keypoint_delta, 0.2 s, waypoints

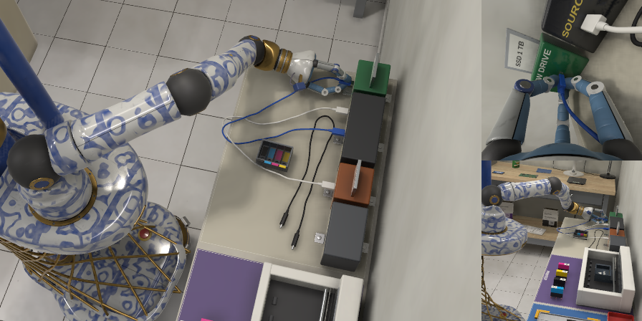R 217 1262 814, 95 22 -23, -19 97 16, 4, tips 0 -12 145, 5 6 144, -6 8 144. Base. Camera 1303, -3 90 43, 100 4 0

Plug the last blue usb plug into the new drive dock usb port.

R505501497505480498497521505t500526482i474481475m527481476 B500500500
